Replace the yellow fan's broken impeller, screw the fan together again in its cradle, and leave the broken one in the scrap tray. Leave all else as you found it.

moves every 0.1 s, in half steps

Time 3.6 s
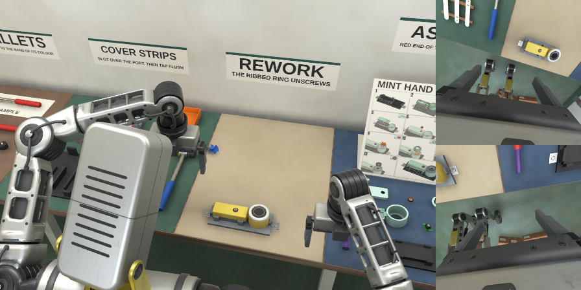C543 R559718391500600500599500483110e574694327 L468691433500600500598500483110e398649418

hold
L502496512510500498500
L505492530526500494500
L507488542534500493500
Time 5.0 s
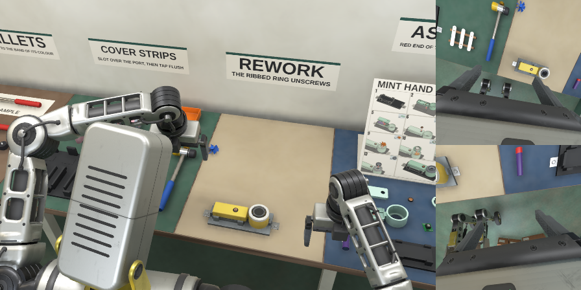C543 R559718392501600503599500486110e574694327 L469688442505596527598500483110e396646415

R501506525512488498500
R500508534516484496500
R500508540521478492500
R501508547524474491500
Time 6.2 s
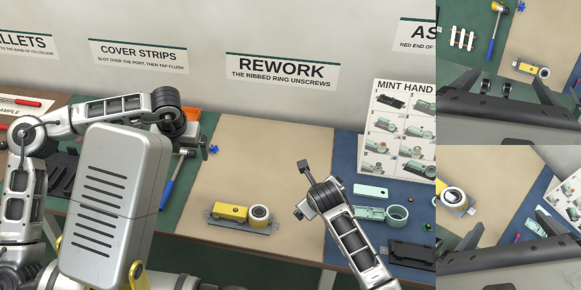C543 R554717428509577563576454545110e574698329 L469688442505596527598500483110e396645415

R451458572546440452500e500516506
R438448567550438447500e499516509
R426440558554436441500e499518509
R411436547557436437500e499518513
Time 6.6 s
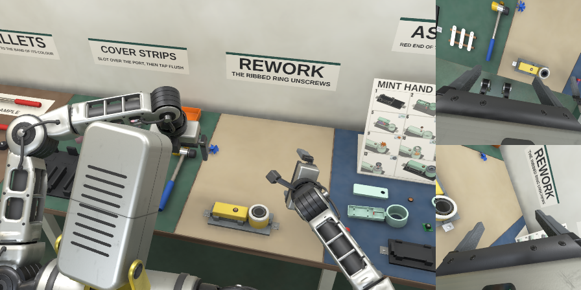C543 R539705443495542590519412542110e573700331 L469688442505596527598500483110e396645415

R401428533563438435500e499516513
R400418519569442433500e498514516
R409412507573450434500e498510518
R423406499577460438500e499506520
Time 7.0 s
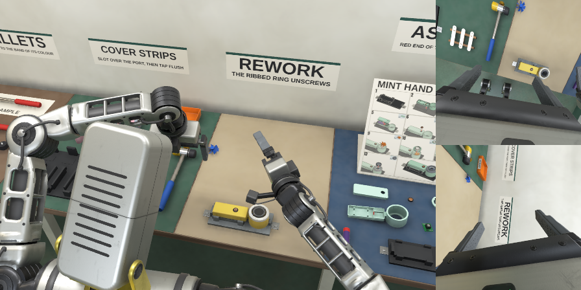C543 R519687447469502595464407490110e573703334 L469688442505596527598500483110e396645415

R435408493577466443500e500502522
R441422486570468443500e500496523
R439446476565468441500e502494521
R436472467562466438500e500498522
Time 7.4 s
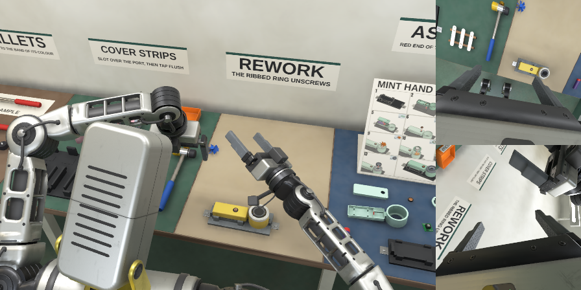C543 R506673443441476577440449438110e573702339 L469688442505596527598500483110e396645415

R431500460557466431500e500498522
R431526454555464425500e500488523
R434546446556460421500e502484521
R442558439554458417500e501484519
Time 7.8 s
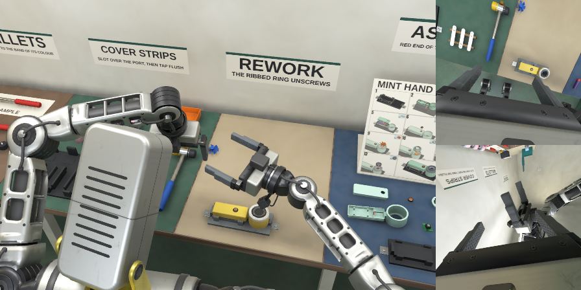C543 R493677434416487552447506415110e574700343 L469688442505596527598500483110e396646415

R455570434554456417500e499484520
R473580435552454418500e500480517
R495586442548454419500e499482515
R516586451544454423500e498482518
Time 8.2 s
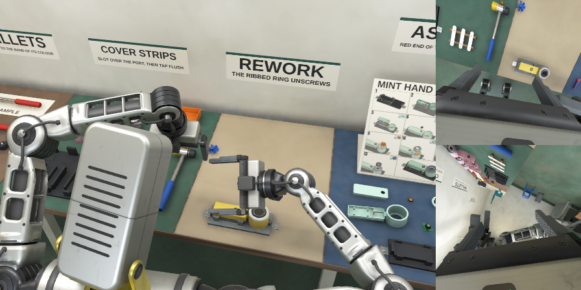C543 R487696419409534522505562422110e574697347 L469688442505596527598500483110e396645415

R534584459536456426500e499478515
R550576468531458428500e501476513
R564566476525460431500e501480513
R574556480520464435500e498484511
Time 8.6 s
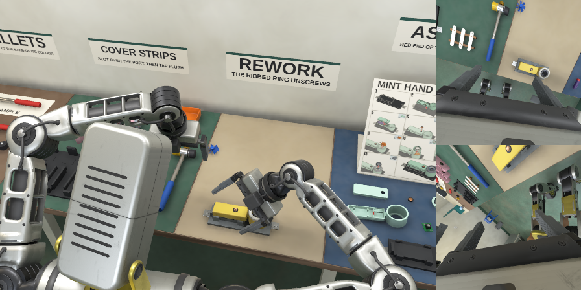C543 R499712413433574509559560446110e573692349 L469688442505596527598500483110e396645415

R578544485513468439500e498482507 Le500500500
R579532489509472445500e498482507
R578520492506474448500e498482507
R572512492504476454500e500484504
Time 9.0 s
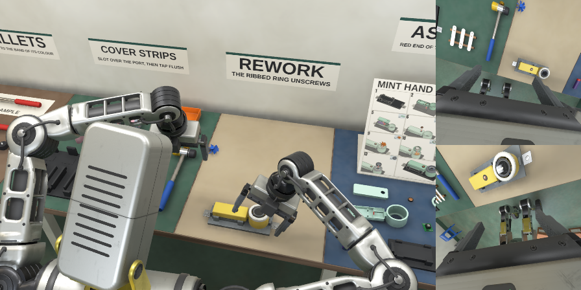C543 R516718410466594504588533466110e573688351 L469688442505596527598500483110e396645415

R563502491501480459500e498480505
R555496492499482464500
R547490495499484470500
R536490495500488477500
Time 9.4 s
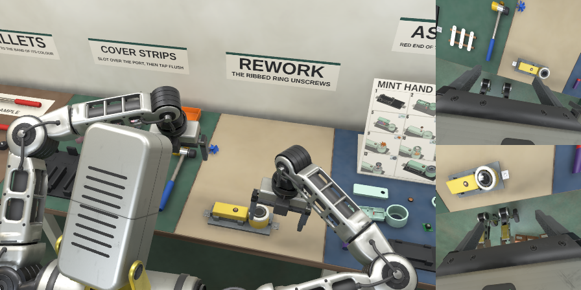C543 R527717409488599501597512477110e573685352 L469688442505596527598500483110e396646415

R526490496499490481500
R520492497499492485500e496484506
R515494499498496490500e500490500
Re500496500
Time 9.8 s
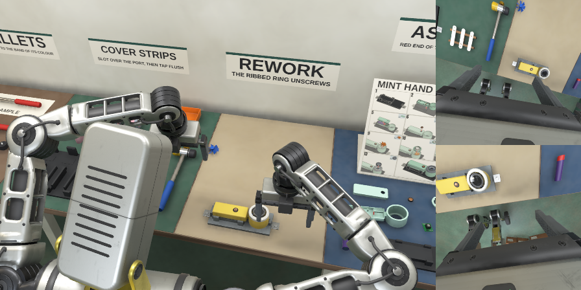C543 R532715408500600500598500483110e572683353 L469688442505596527598500483110e396645415

hold
hold
hold
B503500493
B508500480
